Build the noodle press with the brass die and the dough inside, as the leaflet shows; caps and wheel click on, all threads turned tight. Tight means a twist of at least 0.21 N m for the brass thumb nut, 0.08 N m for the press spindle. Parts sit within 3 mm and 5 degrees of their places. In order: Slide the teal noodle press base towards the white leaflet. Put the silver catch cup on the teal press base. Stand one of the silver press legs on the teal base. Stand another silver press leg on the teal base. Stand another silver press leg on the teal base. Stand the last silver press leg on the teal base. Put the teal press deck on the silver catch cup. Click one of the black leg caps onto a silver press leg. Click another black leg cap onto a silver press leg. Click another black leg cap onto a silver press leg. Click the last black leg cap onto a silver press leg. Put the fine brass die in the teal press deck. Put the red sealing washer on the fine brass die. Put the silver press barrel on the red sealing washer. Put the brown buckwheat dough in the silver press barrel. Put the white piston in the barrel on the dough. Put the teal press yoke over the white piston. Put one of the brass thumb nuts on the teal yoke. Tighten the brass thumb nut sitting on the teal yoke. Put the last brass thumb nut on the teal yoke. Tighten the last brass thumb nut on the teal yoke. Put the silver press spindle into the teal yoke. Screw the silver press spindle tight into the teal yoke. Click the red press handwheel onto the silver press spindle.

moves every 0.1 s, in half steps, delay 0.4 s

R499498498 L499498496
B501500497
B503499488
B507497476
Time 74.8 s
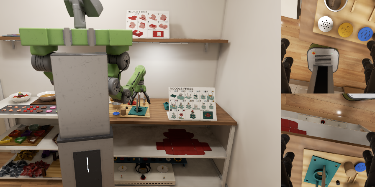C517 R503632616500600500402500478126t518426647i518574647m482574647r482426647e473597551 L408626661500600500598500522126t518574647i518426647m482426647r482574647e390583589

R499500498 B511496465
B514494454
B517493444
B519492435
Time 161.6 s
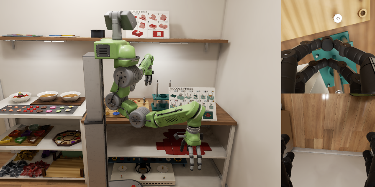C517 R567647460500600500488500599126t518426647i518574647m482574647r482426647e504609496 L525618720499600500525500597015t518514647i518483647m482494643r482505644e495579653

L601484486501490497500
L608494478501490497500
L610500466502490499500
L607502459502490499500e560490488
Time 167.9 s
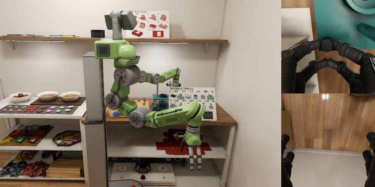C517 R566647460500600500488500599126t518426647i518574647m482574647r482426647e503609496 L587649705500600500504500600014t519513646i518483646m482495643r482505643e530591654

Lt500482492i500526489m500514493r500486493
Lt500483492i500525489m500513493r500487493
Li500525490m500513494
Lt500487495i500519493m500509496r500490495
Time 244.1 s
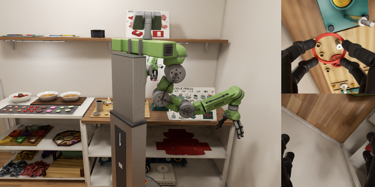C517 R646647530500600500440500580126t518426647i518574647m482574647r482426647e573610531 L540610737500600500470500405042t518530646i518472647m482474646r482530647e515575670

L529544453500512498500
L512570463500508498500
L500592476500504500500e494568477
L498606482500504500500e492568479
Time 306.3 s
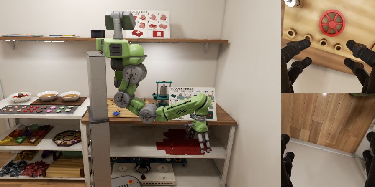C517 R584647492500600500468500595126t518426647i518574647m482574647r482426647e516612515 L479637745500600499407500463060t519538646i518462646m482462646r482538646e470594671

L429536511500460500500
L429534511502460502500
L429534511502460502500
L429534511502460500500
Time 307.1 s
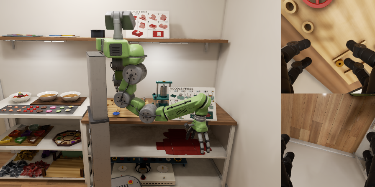C517 R584647492500600500468500595126t518426647i518574647m482574647r482426647e516612515 L450653751500600500443500418060t519538646i518462646m482462646r482538646e457601676

L433532513502460502500
L439530511502462500500
L445526512502466500500
L459518509502474500500
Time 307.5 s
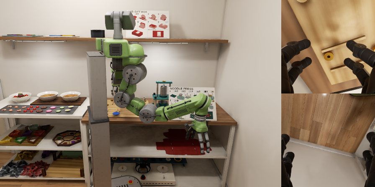C517 R584647492500600500468500595126t518426647i518574647m482574647r482426647e516612515 L436660754500600499470499405060t519538646i518462646m482462646r482538646e450600680

L480508504
hold
L500498498500500502500
L500496498
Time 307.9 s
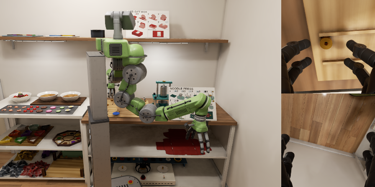C517 R584647492500600500468500595126t518426647i518574647m482574647r482426647e516612515 L424666757500600500494500400060t519538646i518462646m482462646r482538646e445597683

hold
L499508496t500495500i500505500m500506500r500494500
L497526497t500489500i500511500m500511500r500489500
L497540497t500488500i500512500m500512500r500488500
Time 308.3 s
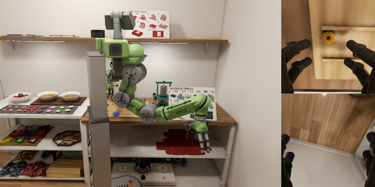C517 R584647492500600500468500595126t518426647i518574647m482574647r482426647e516612515 L422668758500600500499500400060t519538646i518462646m482462646r482538646e444595684

L498544498t500489500i500511500m500512500r500488500
L500534498t500489500i500511500m500512500r500488500
Lt500489500i500511500m500511500r500489500
L500502498t500499500i500502500m500502500r500498500
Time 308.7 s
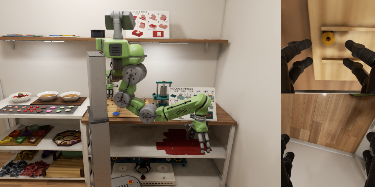C517 R584647492500600500468500595126t518426647i518574647m482574647r482426647e516612515 L422670758500600500499500400052t519534646i518466646m482466646r482534646e444595685

L499498496t500495498i500509497m500508497r500492497
Lt500489495i500518493m500516493r500484493
Lt500484493i500523490m500522490r500478490
Lm500516493r500484493
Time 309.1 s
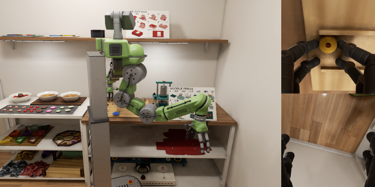C517 R584647492500600500468500595126t518426647i518574647m482574647r482426647e516612515 L422677758500600500499500400025t519520647i518479647m482481646r482519646e443594686

Lt500483494i500523491m500510496r500490496
hold
hold
hold
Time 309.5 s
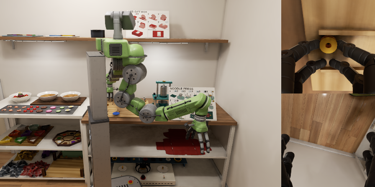C517 R584647492500600500468500595126t518426647i518574647m482574647r482426647e516612515 L422677757500600500499500400022t519519646i518481646m482493641r482507641e443594686

R500496498e498490500 L500492498e499488504
R500484498e498480500 L500482498e499476504
R500468498e498466500 L500464498e498462502
R497454497e498454500 L499452496e500458500
R497444497e500446500 L499440496e501458496
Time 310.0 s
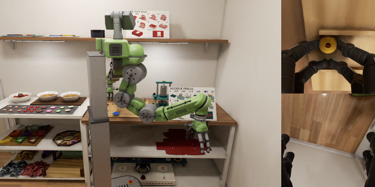C517 R584647492500600500468500595126t518426647i518574647m482574647r482426647e516612515 L422677757500600500499500400021t519518646i518481646m482494641r482506641e443594686

R499446496e500446500 L499442496e500456498
R500450498e500450500 L499446496e500452500
R500452498e500452500 L499450496e498452502
R500456498e500456500 L499454496e498454502
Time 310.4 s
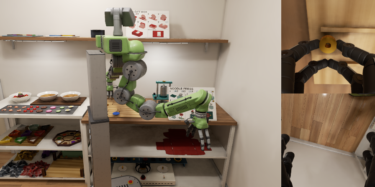C517 R584639492500600500468500595126t518426647i518574647m482574647r482426647e516602515 L422669758500600500499500400021t519518646i518481646m482494641r482506641e443586686

R500464498e498464500 L500462498e499450504
R500480498e498478500 L500478498e497460507
hold
hold
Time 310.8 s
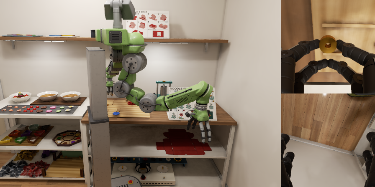C517 R584629492500600500468500595126t518426647i518574647m482574647r482426647e516594515 L422660757500600500499500400021t519518646i518481646m482494641r482506641e443578686

hold
hold
L507480494
L519462492
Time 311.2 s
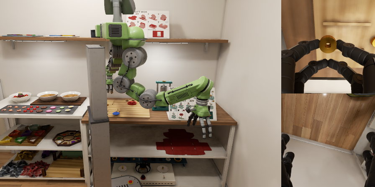C517 R584625492500600500468500595126t518426647i518574647m482574647r482426647e516589515 L422655757500600500499500400021t519518646i518481646m482494641r482506641e443571686

L548454485
L573456480
L595458475500502498500
L605458473500504498500
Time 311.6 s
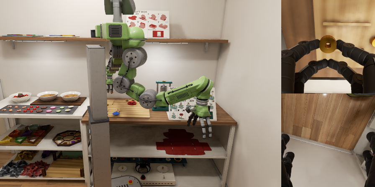C517 R584625492500600500468500595126t518426647i518574647m482574647r482426647e516589515 L422654758500600500499500400021t519518646i518481646m482494641r482506641e443572686

L609458472
L609458474498504500500
L607456475498506500500
L607456475498508498500
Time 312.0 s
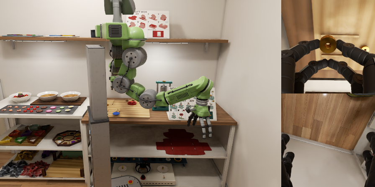C517 R584625492500600500468500595126t518426647i518574647m482574647r482426647e516589515 L436645754500600501499501400021t519518646i518481646m482494641r482506641e451581678

L607456473500508498500
L607456473500510498500
L607456473498510498500
L607454475498512498500
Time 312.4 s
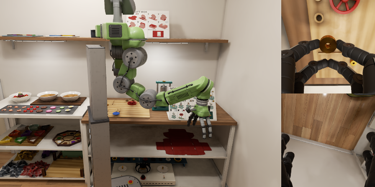C517 R584625492500600500468500595126t518426647i518574647m482574647r482426647e516589515 L461635749499600501495501400021t519518646i518481646m482494641r482506641e464584672

L607456473500512500500
L605458473500514500500
L605456473500514498500
L605454473500516498500
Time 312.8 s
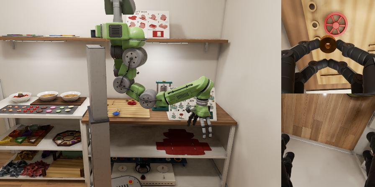C517 R584625492500600500468500595126t518426647i518574647m482574647r482426647e516589515 L484626743500600500488500401021t519518646i518481646m482494641r482506641e473582669

L605456473500516498500e549462502
L605456475500516500500
L605456473500518500500
L605456473500520498500
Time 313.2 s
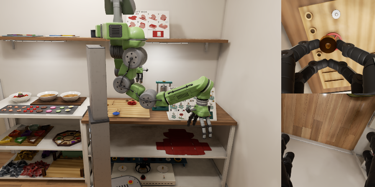C517 R584625492500600500468500595126t518426647i518574647m482574647r482426647e516589515 L506618738500600501478500402021t519518646i518481646m482494641r482506641e483577668

L605456473500520498500
L605462473500522498500
L609474472500524498500
L611484472502526498500
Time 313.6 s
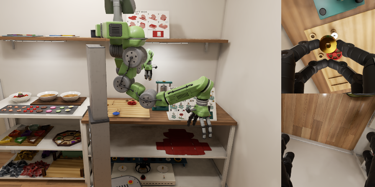C517 R584625492500600500468500595126t518426647i518574647m482574647r482426647e516589515 L529609733499600500466500406021t519518646i518481646m482494641r482506641e495569669

L611492472502526498500
L605496473500526498500
L581500478500520498500
L554504484502514498500
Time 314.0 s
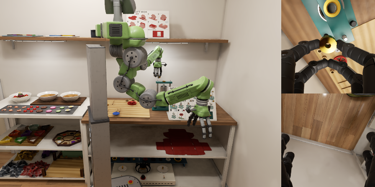C517 R584625492500600500468500595126t518426647i518574647m482574647r482426647e516589515 L552603728500600500451500413021t519518646i518481646m482494641r482506641e508562670

L525504493502508498500
L505500497
hold
hold
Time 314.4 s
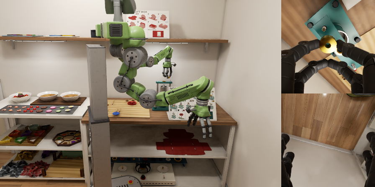C517 R585625492500600500468500595126t518426647i518574647m482574647r482426647e515589515 L572603723499600499437499422021t519518646i518481646m482494641r482506641e519556670

L496500499502500500500
L496504499502500502500
L496512499
R498500498 L498516498
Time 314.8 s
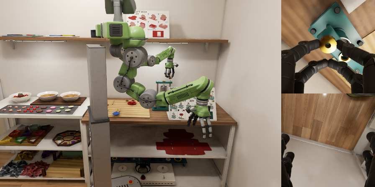C517 R584625492500600500468500595126t518426647i518574647m482574647r482426647e515589515 L574603723500600500435500424021t519518646i518481646m482494641r482506641e519556670

L498518498
L498516498
L497516497
L497514497
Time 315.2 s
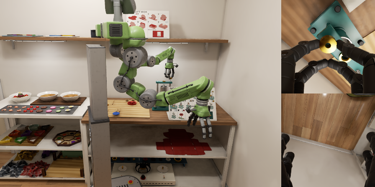C517 R584625492500600500468500595126t518426647i518574647m482574647r482426647e515589515 L574605723500600501435500424021t519518646i518481646m482494641r482506641e519558669

L498506498
hold
hold
L503500503500546500500t500478490i501531485m500517491r500483491
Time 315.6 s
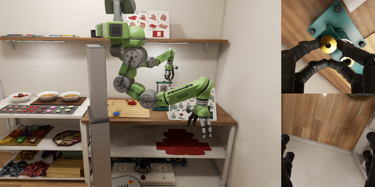C517 R584625492500600500468500595126t518426647i518574647m482574647r482426647e515589515 L573609723500600501435500424021t519518646i518481646m482494641r482506641e519559669

L508500507500592502500t500477489i501533483m500518490r500482490
L512500508500614502500t500475488i501535482m500520489r500480489
L513500503500614500500i501535482
L515500501500614500500
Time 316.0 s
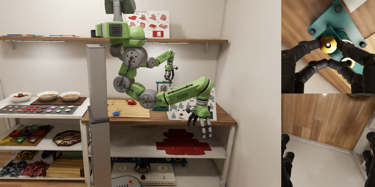C517 R584625492500600500468500595126t518426647i518574647m482574647r482426647e515589515 L574610723500600501433501425021t519518646i518481646m482494641r482506641e519559669

L514500497500616502500
L513500493500616502500
L512500489500616500500
L510500488500616500500
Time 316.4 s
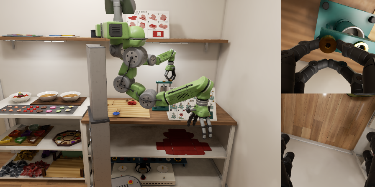C517 R584625492500600500468500595126t518426647i518574647m482574647r482426647e515589515 L576610725500600501401500486020t519518646i518481646m482495641r482505641e521554670

L507500484500614500500e507502496
L504500483500614500500
L500500482500614500500e502514489
L498500482500616502500e500512490
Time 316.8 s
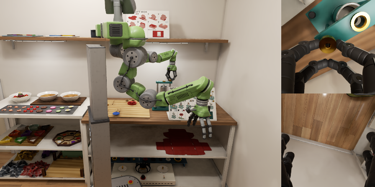C517 R584625492500600500468500595126t518426647i518574647m482574647r482426647e515589515 L580610723500600501430499572020t519517646i518481646m482495641r482505641e523547670

L494500481500616502500
L490500482500616500500e494516489
L486500485500614500500
L483498487500616500500e490514490
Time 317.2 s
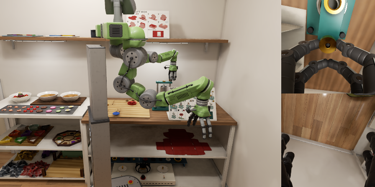C517 R584625492500600500468500595126t518426647i518574647m482574647r482426647e515589515 L581610720500600501505499600020t519518646i518481646m482495641r482505641e524549668

L481500490500616502500e490510492
L480500494498614502500t499476489i501535482e491512496
L479498496498614502500i501535482
L480498500500616500500i501535482e489504498
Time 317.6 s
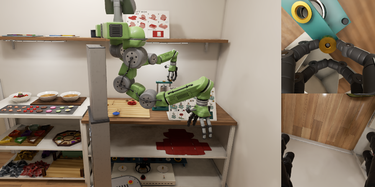C517 R584625492500600500468500595126t518426647i518574647m482574647r482426647e515589515 L580610717500600501570499571020t519517646i518481646m482495641r482505641e522552666

L480498504500616500500i501535482e490502500
L481498508498616500500i501535482e493506506
L484498510498614502500i501535482
L486498513500614502500i501535483
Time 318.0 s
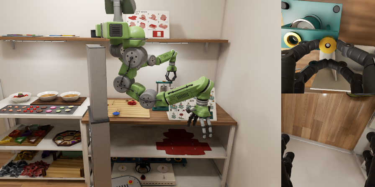C517 R584625492500600500468500595126t518426647i518574647m482574647r482426647e515589515 L577610716499600501600501496020t518518646i518481646m482495641r482505641e519554664

L488498513500608500500i501535482e500490508
L493498508500570500500
L497498503
hold
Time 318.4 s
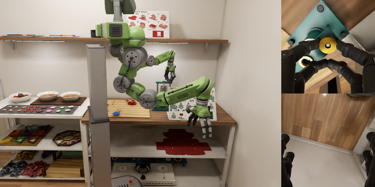C517 R584625492500600500468500595126t518426647i518574647m482574647r482426647e515589515 L574610717500600500564501423020t518518646i518481646m482495641r482505641e517555665

hold
L498496498t500487495i501519493m500510495r500490495
L498494498500492500500t500501500i500501500m500501500r500499500
L500492492500450500500i500499500m500499500r500501500
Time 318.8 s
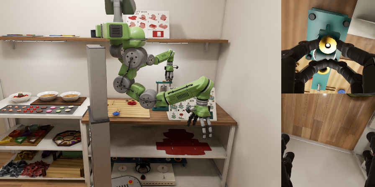C517 R584625492500600500468500595126t518426647i518574647m482574647r482426647e516589515 L573610719500600500518501402020t518518646i518481646m482495641r482505641e517553666

L503494485502406500500t500501500i500499500m500499500r500501500
L508496482502382498500t500500499i500498499m500498499r500502499
L511498485502378498500t500501500i500498500m500498500r500502500
L514498489500378498500t500506499i500494499m500488502r500512502
L515498493500378500500t500506500i500495500m500486504r500515504
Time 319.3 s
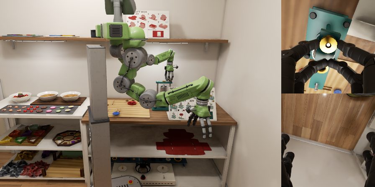C517 R584625492500600500468500595126t518426647i518574647m482574647r482426647e515589515 L573609718499600500541501409025t518521647i518479647m482493642r482507642e517555665

L516498497500378500500t500503500i500497500m500486504r500514504
L517498502500376498500m500491503r500509503
L515498505502376498500m500494501r500505501
L512498508502378500500
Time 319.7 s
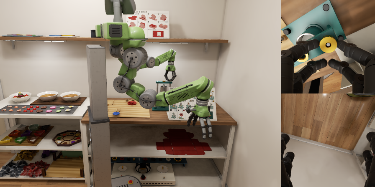C517 R584625492500600500468500595126t518426647i518574647m482574647r482426647e515589515 L575609716500600501593501462029t518522646i518477646m482490642r482510642e519558664

L508498510502378500500m500498500r500502500
L505496515502378498500
L501498516502376498500
L499498516500376498500
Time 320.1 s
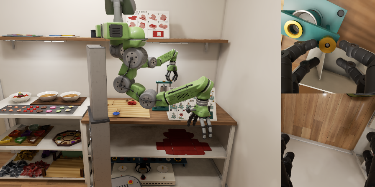C517 R584625492500600500468500595126t518426647i518574647m482574647r482426647e515589515 L580609717499600501582500557036t518526646i518474646m482476646r482524646e523558666

L495498515500376498500
L491496514502378498500
L486496511502378500500
L484498510500378500500
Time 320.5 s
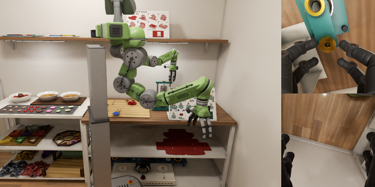C517 R584625492500600500468500595126t518426647i518574647m482574647r482426647e515589515 L581609720499600501507499600036t518526646i518474646m482474646r482526646e524555669

L481498506500378498500
L480496502502378498500
L477498499502378500500
L479498496500378500500
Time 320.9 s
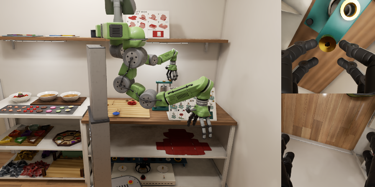C517 R584625492500600500468500595126t518426647i518574647m482574647r482426647e515589515 L580609724499600501427499569036t518526646i518474646m482474646r482526646e524554671

L480502492500378498500
L483504487500386500500
L487504488500426500500
hold
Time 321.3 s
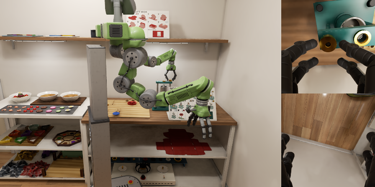C517 R584625492500600500468500595126t518426647i518574647m482574647r482426647e515589515 L576609725499600501401500488036t518526646i518474646m482474646r482526646e521559671

hold
L498496498500500500500
hold
hold
